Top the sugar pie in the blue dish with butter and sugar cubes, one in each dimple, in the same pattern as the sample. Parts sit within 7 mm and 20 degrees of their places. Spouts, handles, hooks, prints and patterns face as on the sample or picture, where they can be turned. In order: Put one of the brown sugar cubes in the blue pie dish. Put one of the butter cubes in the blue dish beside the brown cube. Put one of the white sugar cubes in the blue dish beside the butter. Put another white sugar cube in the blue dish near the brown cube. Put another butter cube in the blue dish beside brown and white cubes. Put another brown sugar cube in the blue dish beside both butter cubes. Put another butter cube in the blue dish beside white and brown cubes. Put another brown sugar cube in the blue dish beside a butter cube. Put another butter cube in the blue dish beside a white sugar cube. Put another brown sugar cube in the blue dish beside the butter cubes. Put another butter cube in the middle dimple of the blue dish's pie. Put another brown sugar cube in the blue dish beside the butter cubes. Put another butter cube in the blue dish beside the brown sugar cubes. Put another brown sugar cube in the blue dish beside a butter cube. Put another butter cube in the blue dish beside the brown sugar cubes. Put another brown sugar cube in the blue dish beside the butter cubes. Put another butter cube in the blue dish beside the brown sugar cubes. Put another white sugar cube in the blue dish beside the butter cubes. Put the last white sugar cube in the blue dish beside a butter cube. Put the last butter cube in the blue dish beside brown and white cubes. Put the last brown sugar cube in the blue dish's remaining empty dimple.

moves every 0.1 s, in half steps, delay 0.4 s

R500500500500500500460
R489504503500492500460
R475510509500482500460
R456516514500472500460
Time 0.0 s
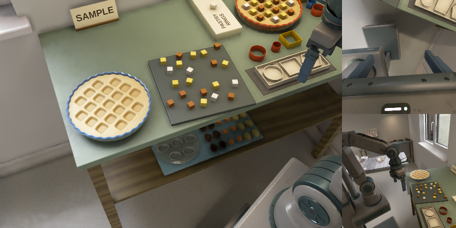C554 R587648388500600499568501573110e596563305

R437524520500466500464
R419532524500464500500
R404536529500462500500
R399540531502462501500
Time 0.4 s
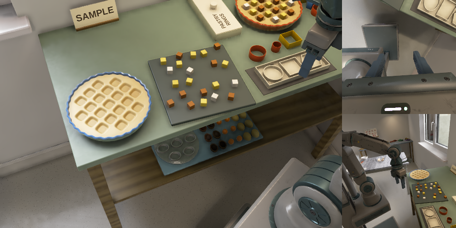C554 R584649389500600499564501577061e595563306

R398542533502462501500
R399544531500462500500
R399546531500462500500
R399550531501462503500
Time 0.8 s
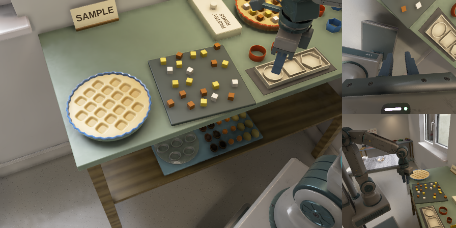C554 R565656395501600499538501593025e587561316

R401552530501462503500
R404554529502462501500
R409558528502462501500
R423560524502462501500
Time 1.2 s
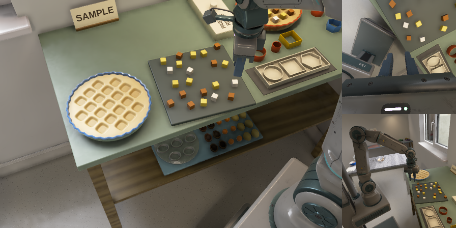C554 R543666401501600499511501599025e571563328

R444556519500462500500
R466546511500468500500
R483532506501476503500
R495520502501486503500
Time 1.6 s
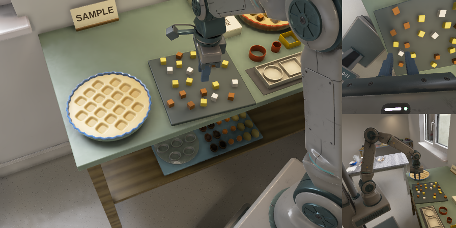C554 R524678407501600499482501598025e554568340

hold
R500502500500498500500
hold
hold
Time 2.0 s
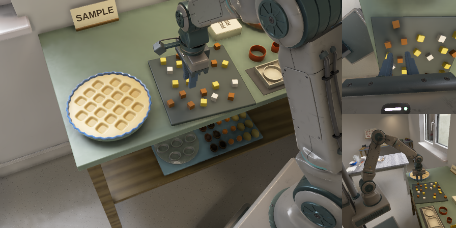C554 R517687409500600500461501592025e547573347

R494508503
R484522509
R479540513
R484554512500498500500
R492554507
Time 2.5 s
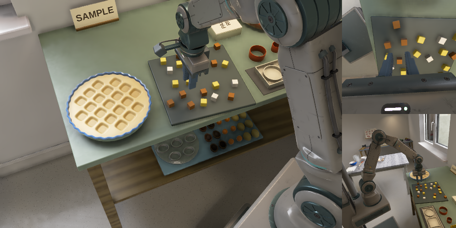C554 R517688409500600500460500592025e546574348

R496546503500500500497
R500530500500500500496
R500516500
R500506500500500500497
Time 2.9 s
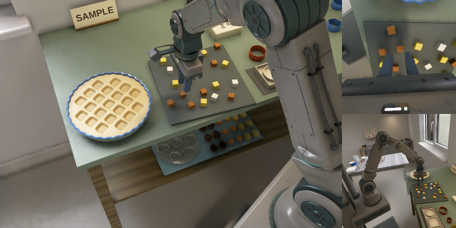C554 R513696412500600499459501591025e542578353

R500502500
R500500500500500500497
hold
hold
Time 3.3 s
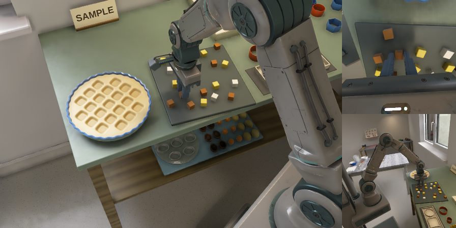C554 R513703412500600499459501591021e539581356

hold
R500484500e500494488
R498468499500502500500
R483450498500512500500
R465444497500522500500
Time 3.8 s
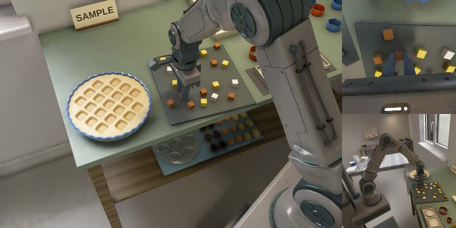C554 R513703412500600499459501591017e539581357

R433452493500530500500
R404468488500534500500
R388482488500538500500
R385488489499538502500
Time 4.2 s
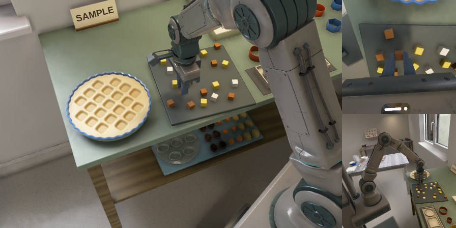C554 R511697412500600499462501593017e539579353

R386494487499538502500
R385498489500538500500
R383502488500538500500e431554489
R386504487500538500500
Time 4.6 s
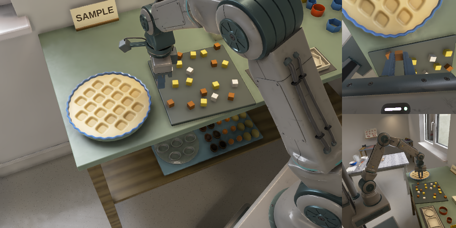C554 R493689410500600500486501599017e532581348

R386506487499538502500
R389508489499538502500
R405514491500536500500
R425518491502536501500
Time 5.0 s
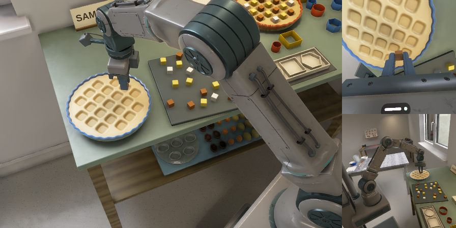C554 R468688407501600499514501599017e518591347

R453520495501530503500
R476518498499522502500
R492512502
R497504501
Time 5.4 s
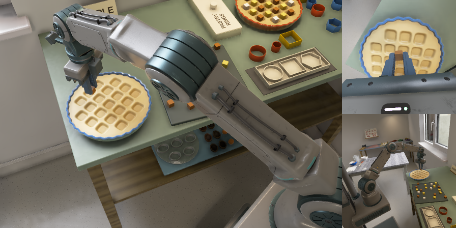C554 R448690405501600499538501592017e506606347

hold
hold
R500512500
R498524499
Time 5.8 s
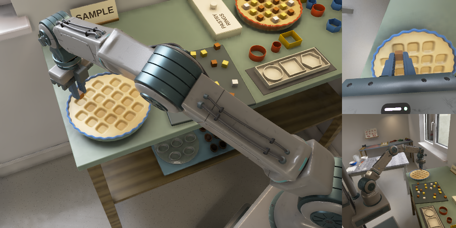C554 R439694404501600499556501583017e502613348

R498528499
R500524500
R500514500
R500508500500500500510
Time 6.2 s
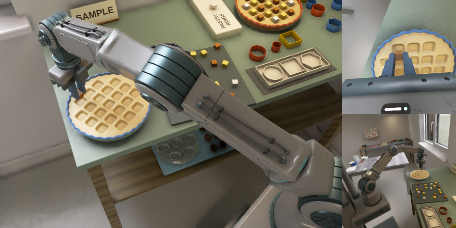C554 R438695404500600499556501583017e502613348

hold
hold
hold
hold
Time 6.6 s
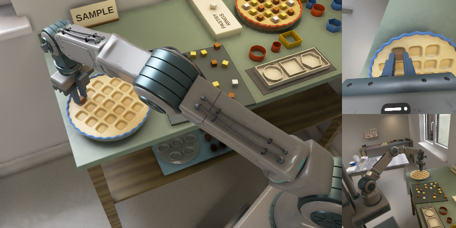C554 R438700404500600499556501583017e501615349

hold
R500484500
R504468502
R520456513502494501500
R540458527500484500500
R564466545500478500500e531462515
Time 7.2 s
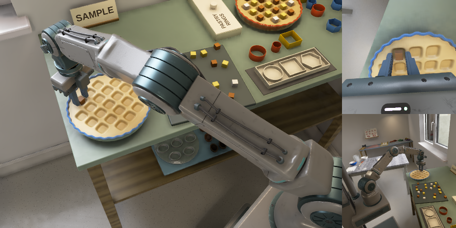C554 R438700404500600499556501583027e501616349

R584478560500474500500e537460520
R592488565500472500500
R596492566500472500500
R596496566500474500500
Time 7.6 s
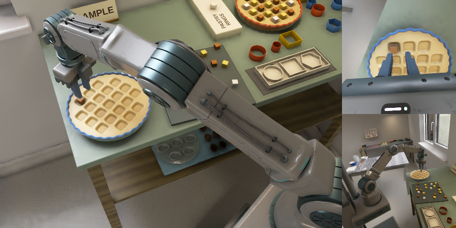C554 R442692407500600499551501586027e504610349

R596498566501474498500
R596502566501472498500
R594504565500472500500
R591508564500474500500e536496538
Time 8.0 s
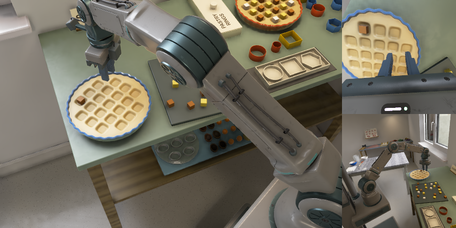C554 R461689420500600499533501594027e513602355

R583512557500472500500
R566518546501472498500
R553520536501474498500
R533522523500478500500
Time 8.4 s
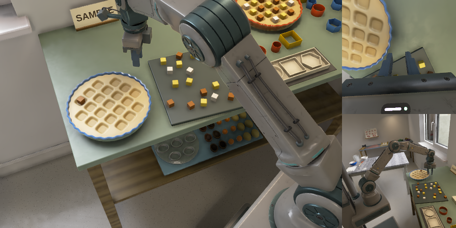C554 R481689434500600499513501599027e522598364

R515520510500484500500
R504512505
hold
hold
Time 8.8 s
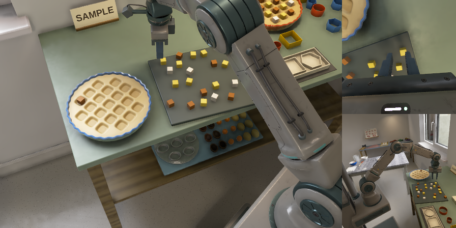C554 R496693444500600499493501600027e529599371

hold
R499514502
R498530504
R498534504
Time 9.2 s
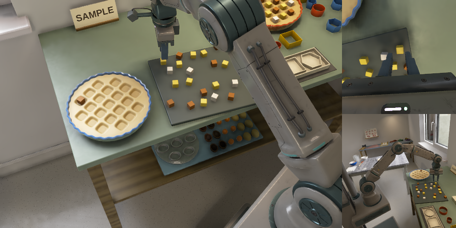C554 R498696446500600499486501599027e530600373

R500528500500498500497
R500518500500498500496
R498510499500500500500
R498504499500502500497
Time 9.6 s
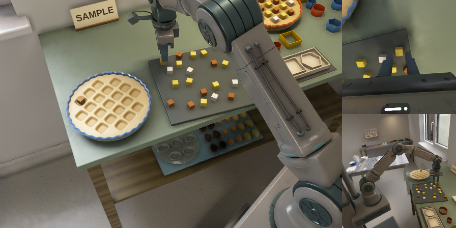C554 R498700446500600499486501599027e529602374

hold
R500500500500500500497
hold
hold
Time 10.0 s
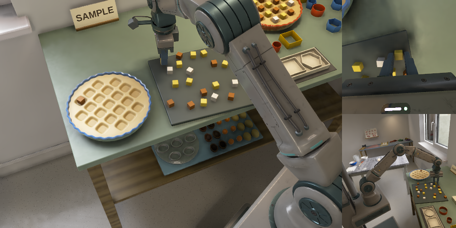C554 R498703446500600499485501599020e528604375

hold
R500488500
R500474500
R497456496502508501500
R487448491502516501500
R462450474500522500500
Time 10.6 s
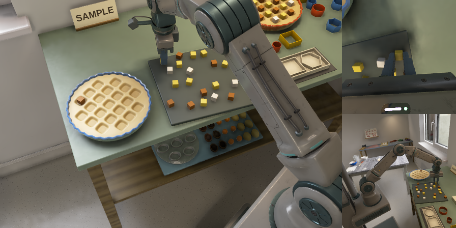C554 R498703446500600499486501599018e528604375

R437458461498526499500
R417472448498528499500e461500458
R407482442500528500500e455508457
R402492437500526500500e454512459
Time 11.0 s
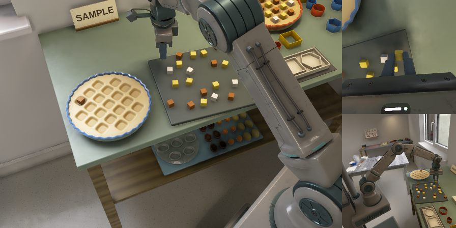C554 R497695445500600500491500600018e529600372

R402498437499526502500e457518462
R404502438499528502500
R406504439500528500500
R410506444500528500500
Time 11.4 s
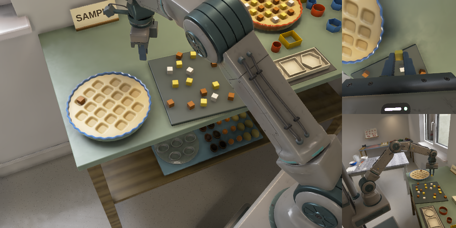C554 R480688435500600499511501599018e522599364

R421510449500526500500
R437516461499526502500
R453518469499526502500
R471518482500522500500
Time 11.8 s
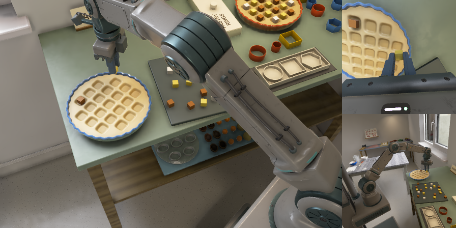C554 R460688422500600499531500595018e512604356

R485516490500516500500
R495512497
R500504500499502502500
hold
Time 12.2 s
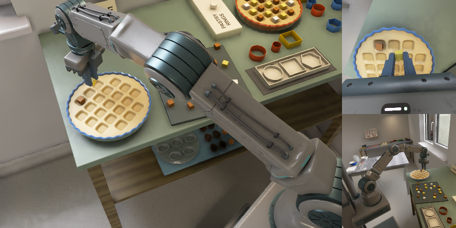C554 R447691414500600499547501588018e506611353

R500498500500500500500
hold
hold
R500512500
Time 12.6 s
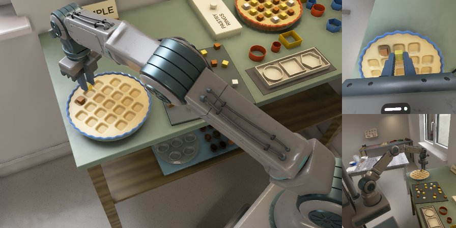C554 R443694412500600499556500583018e504613352

R500526500
R500530500
R502524501
R502516501
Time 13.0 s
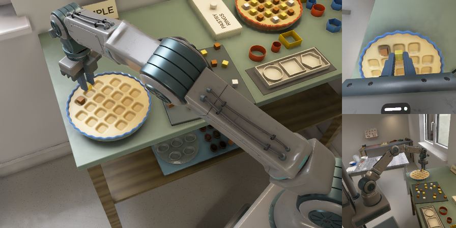C554 R443694412500600499556501583018e504613352

R500510500500500500510
hold
hold
hold
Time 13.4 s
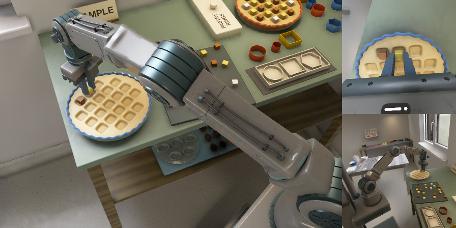C554 R444699412500600499556501583018e503615353

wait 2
R500482500
R504464502
R526456510500492500500
R555460521500484500500e526454498
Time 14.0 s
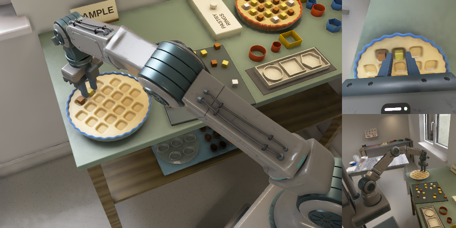C554 R444700412500600499556501583028e503615353

R582470534500478500500e535446503
R599480541500474500500e544446511
R606490547500474500500
R607494545500474500500
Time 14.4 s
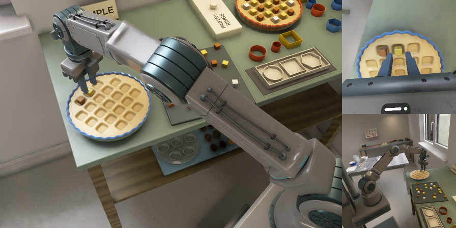C554 R445695413500600499554501584028e505612353

R607500543501472498500
R607502543501472498500
R606506544501472498500
R602510543500472500500
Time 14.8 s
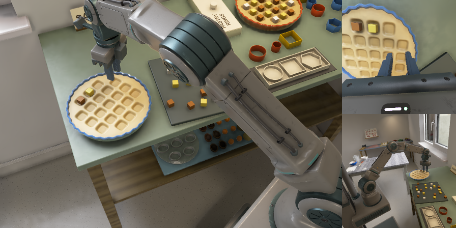C554 R465690421499600499538501593028e514600355

R585518536500474500500
R567522528500474500500
R539522517501478498500e509504516
R520520509501484498500e500506509
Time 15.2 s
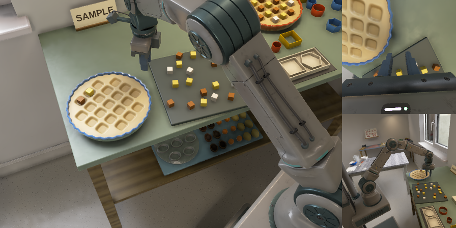C554 R488690430500600500518500598028e525593360

hold
R504504502
R500500500
hold
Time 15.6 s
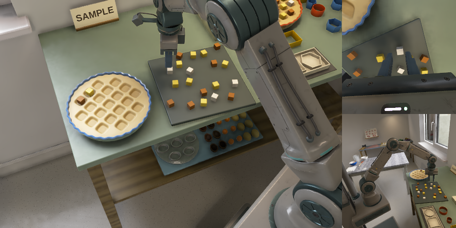C554 R503694436500600499499501600028e531592366

hold
hold
R500514500500498500500
R501528498
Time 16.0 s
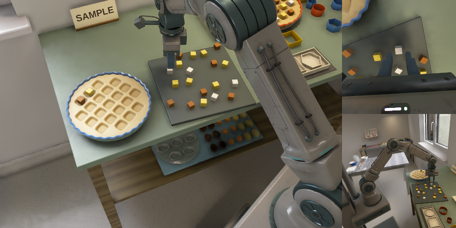C554 R503696437500600500496500600028e531593366

R501534498500498500500
R500528500500498500497
R500518500
R499510502500500500497
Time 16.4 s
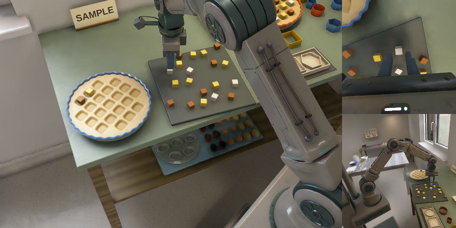C554 R503697436500600500495500600028e531593366

hold
R500500500500500500497
hold
R500498500500500500497
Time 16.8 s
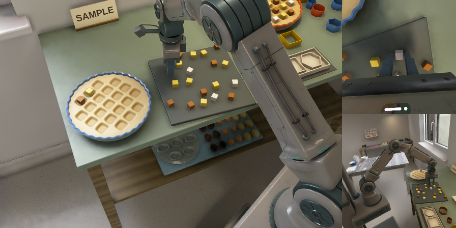C554 R503703436500600499494501600025e530595368

hold
hold
R500486500
R498472499500502500500
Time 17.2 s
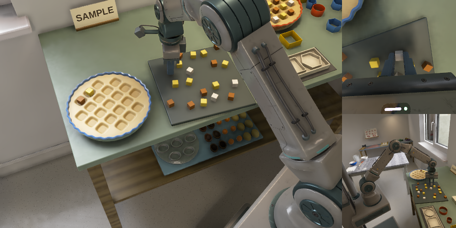C554 R503703436500600499494501600019e530596369

R492454498500508500500
R479444493500516500500
R446448482500522500500
R417460473500526500500
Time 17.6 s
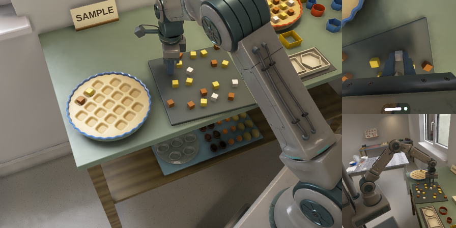C554 R503702436500600499494501600017e530595368

R397478468500528500500
R390488467499528502500e447532476
R390494464499528502500
R390500464500528500500
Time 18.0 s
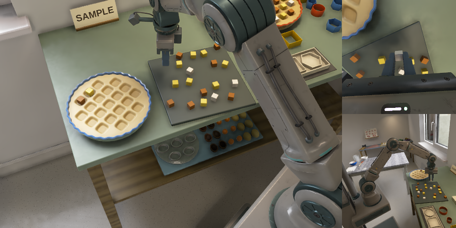C554 R498692435500600500505500600017e529592364

R395506467500528500500
R402512471500528500500
R419516476499528502500
R438518480499526502500
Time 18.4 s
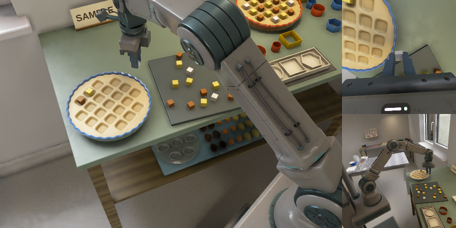C554 R475688428500600499526501597017e519598358

R463518489500522500500
R481518494500516500500
R494512499
hold
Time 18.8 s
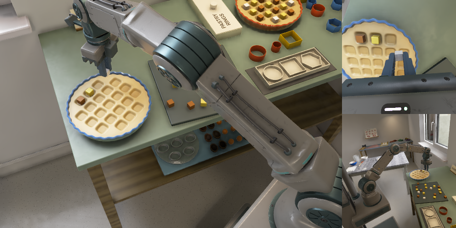C554 R454690421500600499545500589017e509609357

R500500500
hold
R500502500
R502514501500502500500
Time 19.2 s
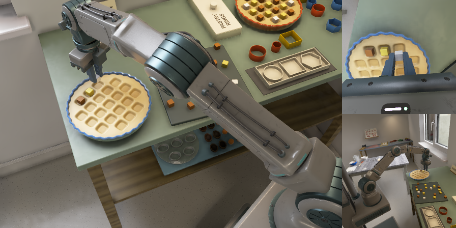C554 R449694420501600499556500583017e506614357

R502526501
R502528501
R500524500
R500516500
R500508500500500500510
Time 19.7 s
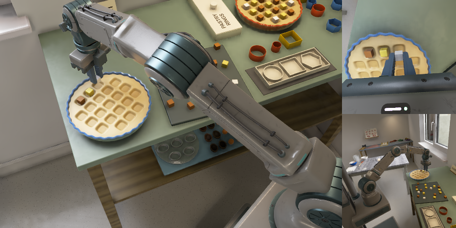C554 R449696420500600499556500583017e506614357

R500502500
hold
hold
hold
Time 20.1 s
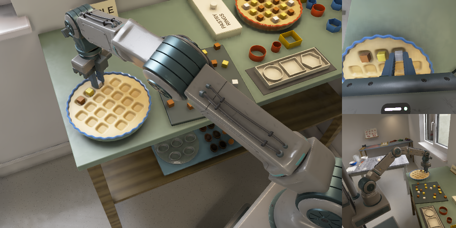C554 R449701420500600499556500583020e505616357

hold
R500484500
R504468502
R522458505
R544460511
R573468517e529446489
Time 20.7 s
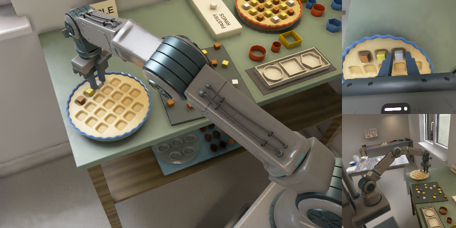C554 R449701420500600499556500583027e505616357

R596478521500498500500
R608486523
R612492525
R614496526
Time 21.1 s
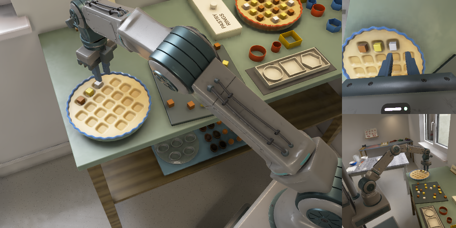C554 R455692421500600499556501583027e508610357

R614500526
R614502526
R612504525
R606508524500498500500e536480513
